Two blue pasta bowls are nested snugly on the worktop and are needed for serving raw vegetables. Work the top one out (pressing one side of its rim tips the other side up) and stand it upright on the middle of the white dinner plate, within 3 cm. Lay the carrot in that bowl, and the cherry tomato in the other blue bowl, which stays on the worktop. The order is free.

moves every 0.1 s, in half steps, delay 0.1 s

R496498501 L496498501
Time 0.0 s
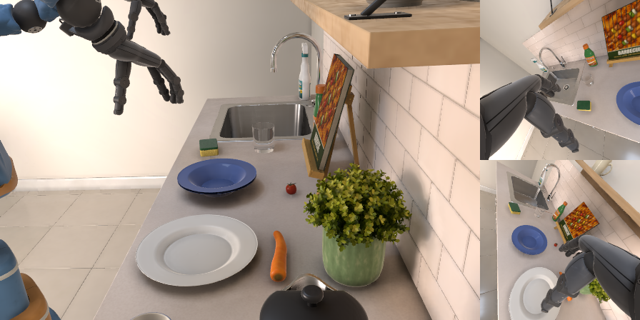C524 R452557454500600500575500567096t517487622i529606624m506607625r482607621e398464385 L433534566500600500425500433096t517513622i529394623m506393625r482393621e345518572

R496502501e506512493 L496502501
R498512499e508538479 L496512499e508530492
R498526499e510560474 L496528499e512552489
R498538499e511570476 L498540499e511562491
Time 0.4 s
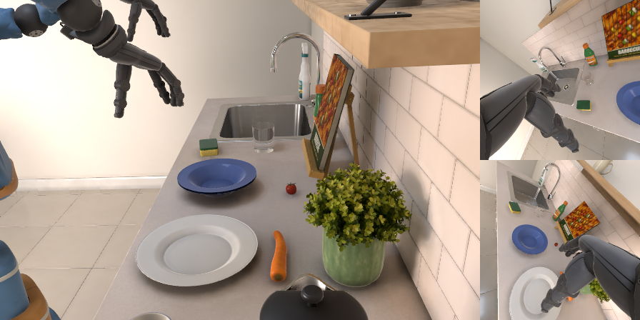C524 R452561454500600500575500567096t517487622i529606624m506607625r482607621e400472381 L433538566500600500425500433096t517513622i529394623m506393625r482393621e346524571

R496548501e515574477 L498548501e510568493
R496546501e513570483 L496546501e508564494
R496538501e507558490 L496540501e507554496
R496534501e506552493 L496536501e507548496
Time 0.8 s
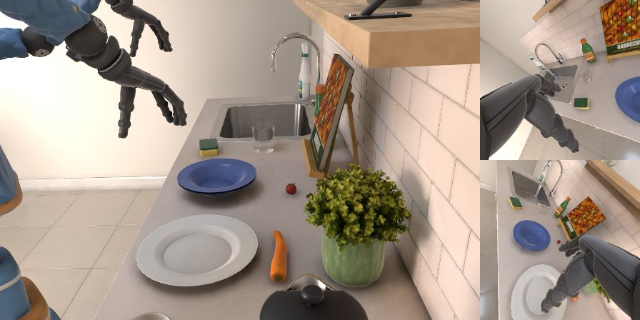C524 R452570454500600500575500567096t517487622i529606623m506607625r482607621e401484377 L433547567500600500425500433096t517513622i529394623m506393625r482393621e348535570

R496534501e506550493 L496536501e508548494
R496532501e505548495 L496532499e510546494
R496532499e503546497 L496530499e509544496
R498534499e503548497 L496534501e509546496
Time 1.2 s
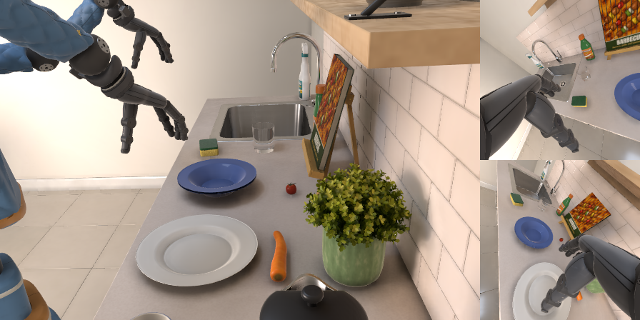C524 R452579454500600500575500567096t517487622i529606623m506607625r482607621e402497375 L433556567500600500425500433096t517513622i529394623m506393625r482393621e350549569

R498536499e505552495 L496536501e510550494
R496534501e504550495 L496534499e510550493
R496528501e499548496 L496528499e512548493
R496520499e495542495 L496518499e513540491
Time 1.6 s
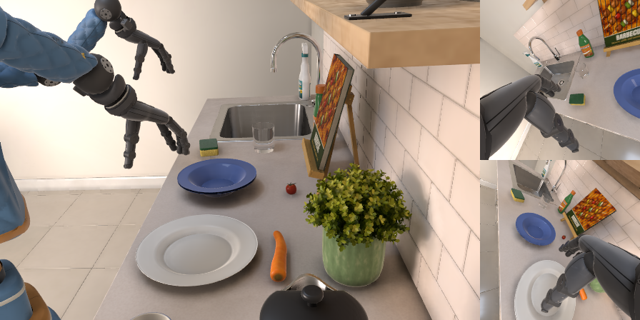C524 R452587454500600500575500567096t517487622i529606623m506607625r482607621e402505374 L433564567500600500425500433096t517513622i529394623m506393625r482393621e351558569

Re497526495 Le509522490
R496496499 L494496498
hold
hold
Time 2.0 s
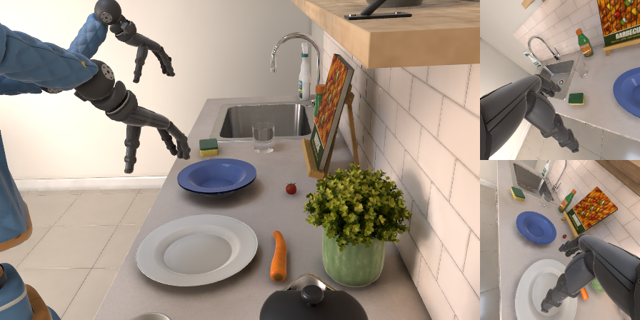C524 R452588454500600500575500567096t517487622i529606623m506607625r482607621e400511373 L433565566500600500425500434096t517513622i529394623m506393625r482393621e353563567

hold
R498516479501510498500t500502501i500498501m500497500r500497500
R499534458501520496500t500508502i499492501m500492500r501492500
R501542451503528497500t500511501i499489501m500488500r501488500
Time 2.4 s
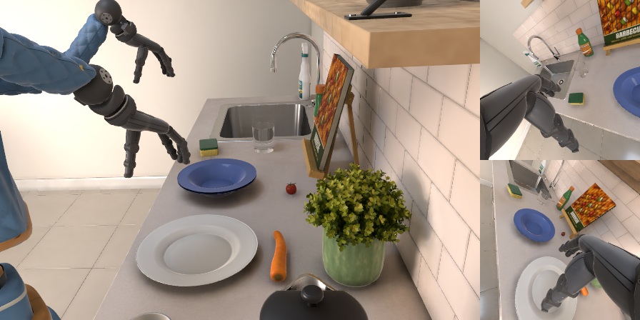C524 R452592451501600500578499562096t517489622i529605624m506605625r482605621e399511373 L433566567500600500425500433096t517513622i529394623m506393625r482393621e353563567

R507546452503534497500t500511501i499488500m500488500r501489500
R516542467501536496500t500512500i499489500m500488500r501488500
R522536481502536494500t500504500i500498500m500499500r501494500
R526530495502536494500t500516500i499492500m500495500r501494500
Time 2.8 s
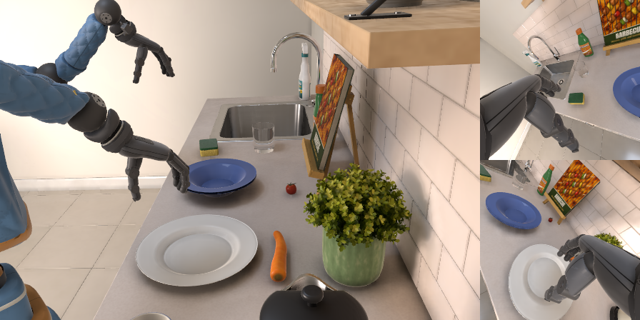C524 R455601442503600502591496541071t517503624i527589625m506590625r484590621e399518369 L433565566500600500425500433096t517513622i529394623m506393625r482393621e353563567

R529526508500536494500t500503500i500497500m500496500
R533520522500536494500t500508500i500495500m500496500
R539516532500536494500t500497500i500501500m500498500
R541512541499536496500i500501500m500499500
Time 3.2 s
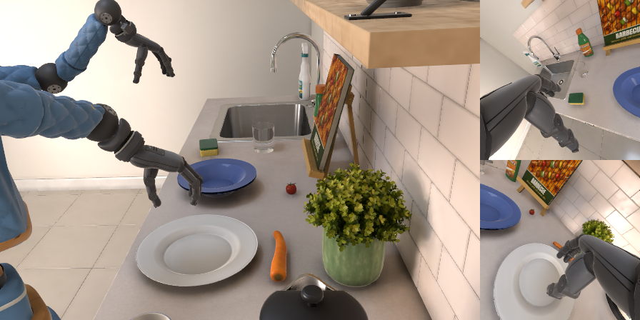C524 R463607445508600501599492514059t517511624i527585625m506587625r484586621e411531369 L433565566500600500425500433096t517513622i529394623m506393625r482393621e353563567

R542508549499536496500i500501500
R542506556500536494500
R543504562498536493500
R541502568497536495500e560616611
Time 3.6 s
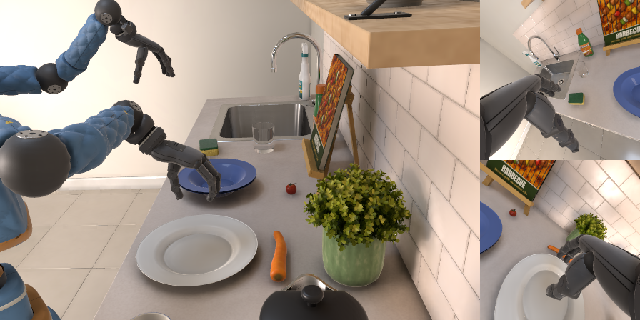C524 R474610457512599499598488486062t517508624i527586625m506586625r484586621e427557380 L433565566500600500425500433096t517513622i529394623m506393625r482393621e353563567

R540502572497536495500
R538500571498534493500
R532500569497532495500e532536613
R526498563497528495500e535482595
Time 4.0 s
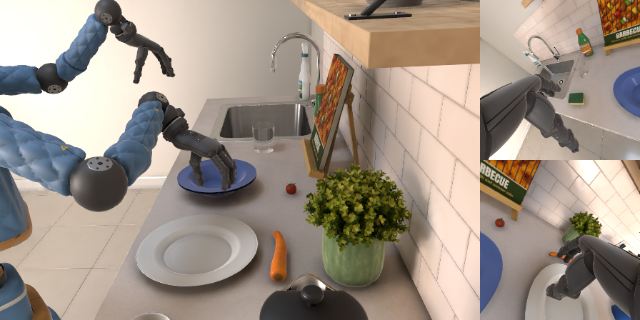C524 R483611472514599494590485460062t517508624i527586625m506586625r484586621e438579406 L433566567500600500425500433096t517513622i529394623m506393625r482393621e353563567

R522498556497526495500e535448581
R521498550499524496500e530446579
R524500557499528496500e522450591
R524502563497532497500e513456610
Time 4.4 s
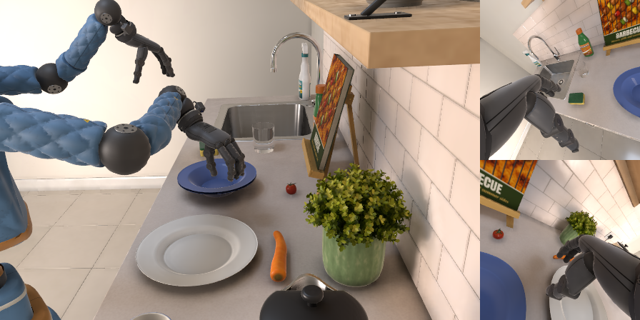C524 R489611485515598489579481442062t517508624i527586625m506586625r484586621e445571425 L433566566500600500425500433096t517513622i529394623m506393625r482393621e353563567

R520502562497534497500e501464615
R513504556497534495500e491474614
R506506545497530495500e484488601
R500506535497526497500e478498585
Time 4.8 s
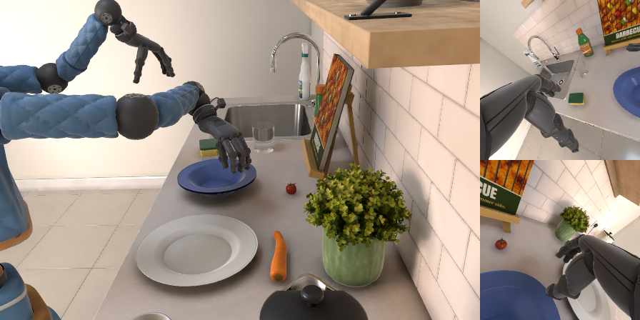C524 R493613498514597482561478424062t517508624i527586625m506586625r484586621e446563449 L433566566500600500425500433096t517513622i529394623m506393625r482393621e353563567

R496510528499518498500
R491512524501510498500
R490508514
hold
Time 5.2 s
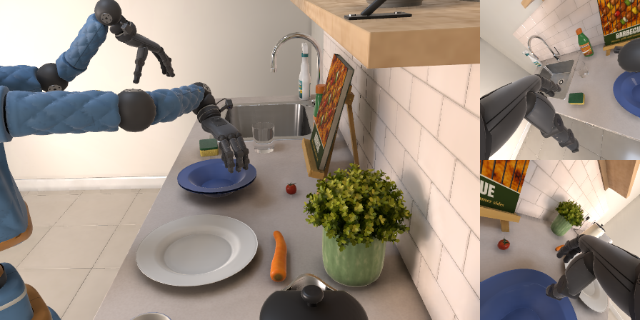C524 R492615504512597480551476417062t517508624i527586625m506586625r484586621e441563463 L433566566500600500425500433096t517513622i529394623m506393625r482393621e353563567

R496498499500500500500
hold
hold
hold
hold
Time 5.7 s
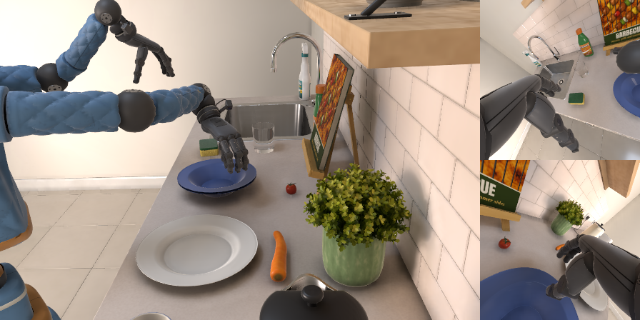C524 R492616504512597480551476417062t517508624i527586625m506586625r484586621e441564464 L433565566500600500425500433096t517513622i529394623m506393625r482393621e353563567

hold
R494494498
R494492498
hold
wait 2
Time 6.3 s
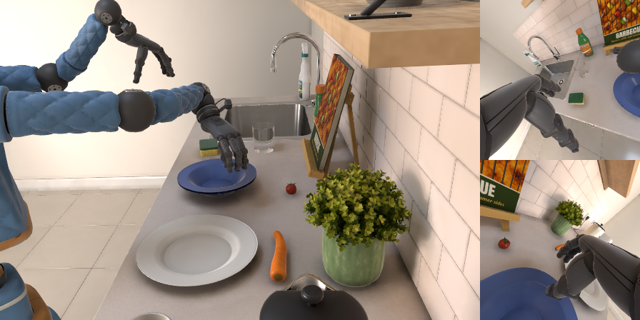C524 R492615504512597480551476417062t517508624i527586625m506586625r484586621e441563464 L433565566500600500425500433096t517513622i529394623m506393625r482393621e353563567

R497520497
R499544496
R499552498
R499546498
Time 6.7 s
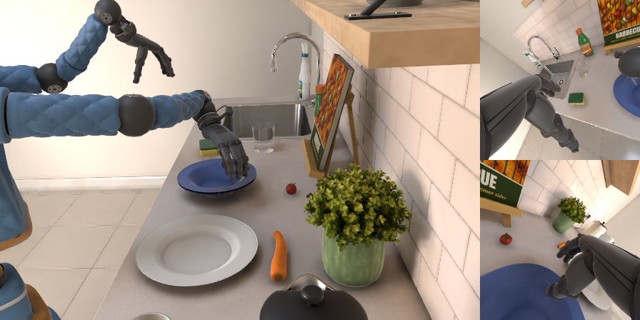C524 R492622504512597479551476417062t517508624i527586625m506586625r484586621e440566464 L433566566500600500425500433096t517513622i529394623m506393625r482393621e353563567

R498536499499500498500
R496528499
R494518498500500500500
R496508499
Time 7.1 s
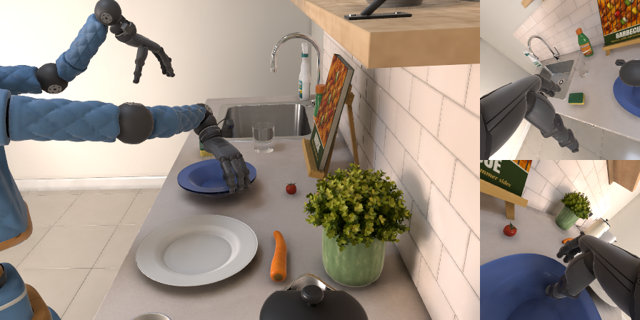C524 R492631503513597479551475417062t517508624i527586625m506586625r484586621e438571466 L433566566500600500425500433096t517513622i529394623m506393625r482393621e353563567

hold
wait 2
Rt500503500i500495500m500495500r500495500
hold
Rt500504500m500495500r500495500
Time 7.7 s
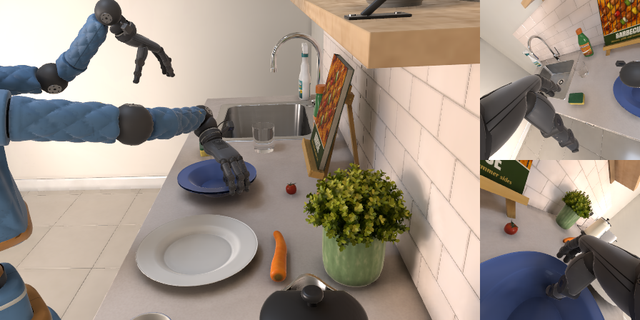C524 R492631504512597479551476417061t517508624i527585625m506585625r484585621e438572467 L433565566500600500425500433096t517513622i529394623m506393625r482393621e353563567

Rt500499500i500495500m500495500r500495500
Ri500495500m500495500r500495500
Ri500495500m500495500r500495500
Ri500495500m500495500r500495500
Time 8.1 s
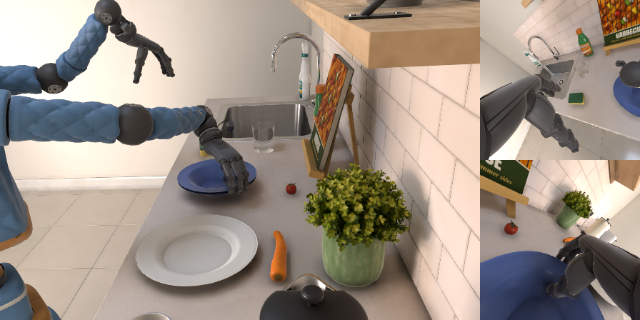C524 R492631504512597479551476417053t517509624i526579625m506579625r485578621e438572467 L433566566500600500425500433096t517513622i529394623m506393625r482393621e353563567

Ri500495500m500495500r500495500
Ri500495500m500498500r500495500
Ri499495500m500501500r500500499
Rt501514499i499493499m500496499r500498499
Rt502529496i499487497m500492498r500496499
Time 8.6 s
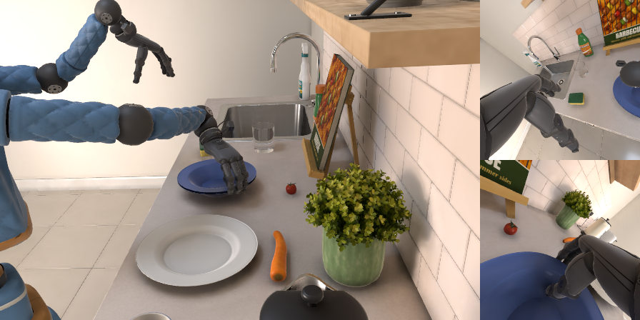C524 R493631503512597479551476417048t517509624i526572625m506574625r485573621e438572467 L433565566500600500425500433096t517513622i529394623m506393625r482393621e353563567

Rt503539491i498481494m500488497r500495499
Rt503535492i498480494r500494499
R499498498t505537490i498475493m500484496r500493499
R496494499500500500500i498475492m500484495
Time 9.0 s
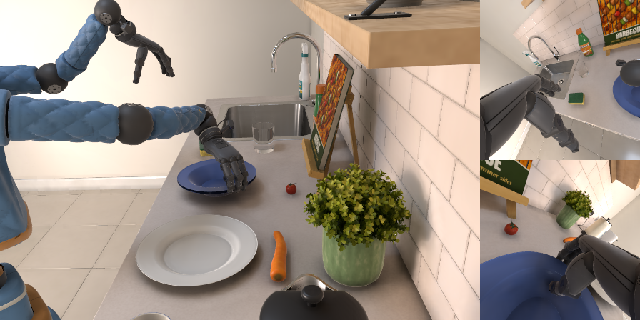C524 R493631504512597480551477417039t515516623i526571625m506572625r485573621e438572466 L433565566500600500425500433096t517513622i529394623m506393625r482393621e353563567

R496492499500500500500
R496490499500500500500t506535490r500493499
R496490499502500501500i498479493m500490497
R496488499505502504500e502488499
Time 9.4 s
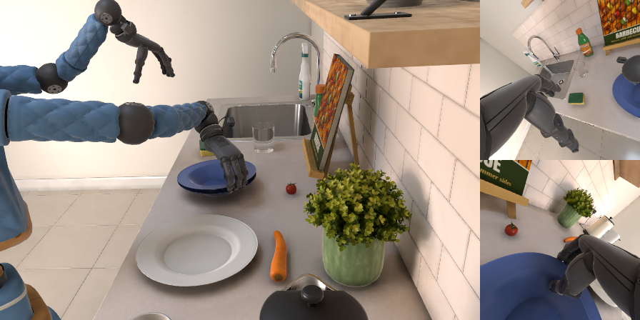C524 R493629504510598484552481417031t515518623i525566624m506566624r485569621e440571464 L433566566500600500425500433096t517513622i529394623m506393625r482393621e353563567

R497488497507502504500t507532490r500494499
R494488500507500504500t507534489i498476492m500488497r500494498
R496488501509500505500
R496488501511500505500t507533489i498477492m500488496r500494499
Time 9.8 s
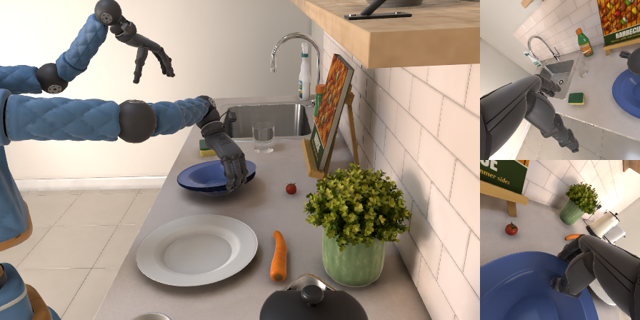C524 R492628503505599491552490415023t515523622i525563623m506562624r486565620e442568461 L433565566500600500425500433096t517513622i529394623m506393625r482393621e353563567

R496490501512500508500t507535488i498477492m500487495r500496499
R496490501514500508500
R496490501514500508500t507535487i498477492m500486495r500496499
R498490499514500508500
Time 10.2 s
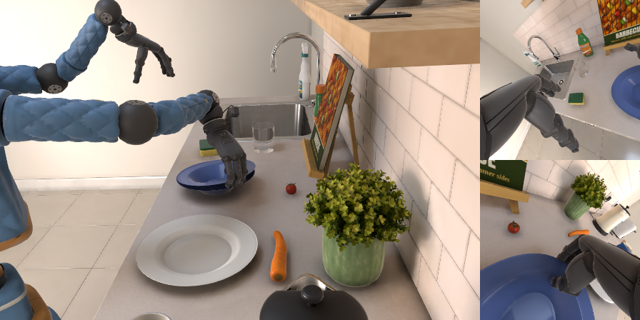C524 R492626504498600502553503415019t516525623i525560624m506561625r486562619e443567456 L433565566500600500425500433096t517513622i529394623m506393625r482393621e353563567

R498490499516502509500t507535486i498476490m500485494
R498490499518502509500
R496488499520500510500t508536486i498477490m500485494r500498500
R497488497523500513500
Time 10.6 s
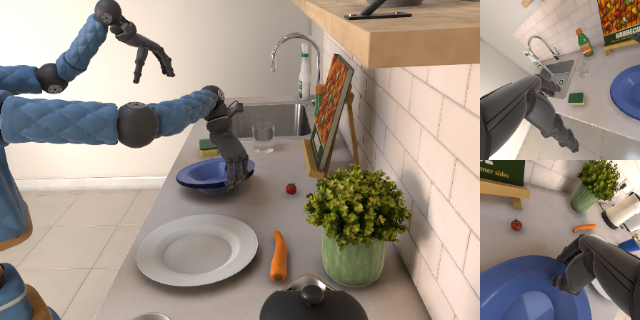C524 R492625504490598515552518416015t515527623i524557624m506558625r486560619e445567450 L433566566500600500425500433096t517513622i529394623m506393625r482393621e353563567

R500488494527500516500t508535485i498476489m500493497
R500488492529500516500
R502488492530500519500
R502488492530502519500
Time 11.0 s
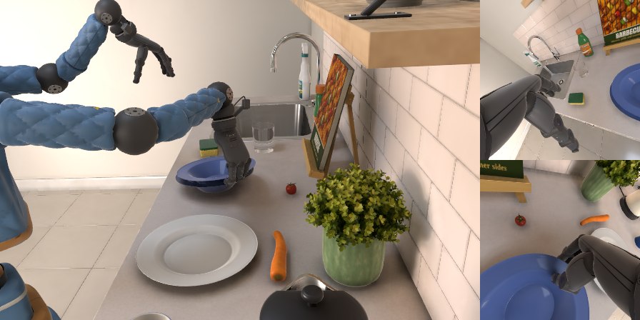C524 R492624504476589537547545424005t517532622i524556624m506551622r486559619e446568440 L433566566500600500425500433096t517513622i529394623m506393625r482393621e353563567

R502486492532502517500t506530487i498478490r500499500e502500471
R501490490531500517500t505529487i499483493m500491496
R501492490531500517500
R502492492530500519500t504527488i498481492m500489496r500499500
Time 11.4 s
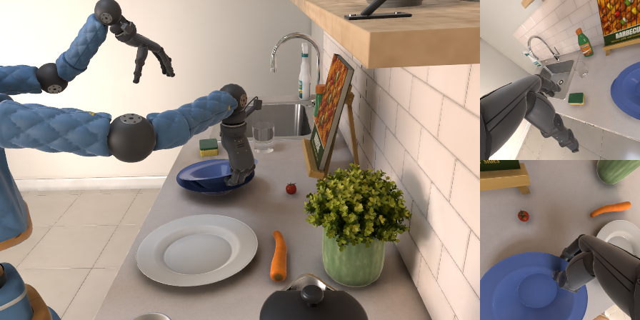C524 R493622503466576555540565435000t518536621i524550623m506551622r486558619e446569434 L433565566500600500425500433096t517513622i529394623m506393625r482393621e353563567

R503490490530500519500t504529487i498480491m500489496r500499500
R503490490531500517500
R501490488531500517500
R503488488532500517500t505532485i499483491m500489494r500499500
